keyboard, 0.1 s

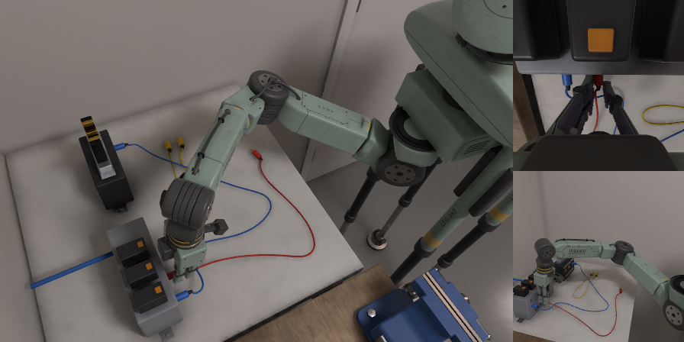R -103 807 316, -13 99 -6, -47 0 88, 15. Base. Camera 877, 5 81 58, 100 -7 0

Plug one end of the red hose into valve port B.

> z29
